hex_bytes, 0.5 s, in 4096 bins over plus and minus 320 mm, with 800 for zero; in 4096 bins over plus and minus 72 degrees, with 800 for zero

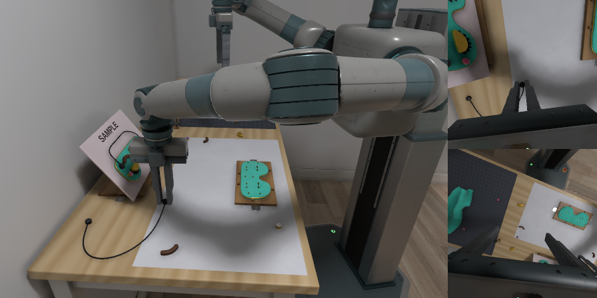R -4 221 1066, 0 100 0, 15 0 -99, 128. L -152 467 613, -1 100 0, 100 1 -1, 15. Base. Camera 516, 0 47 88, 100 0 0

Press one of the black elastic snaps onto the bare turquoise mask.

8028007FF800800800000934A937D38007FFD28FFF800800800
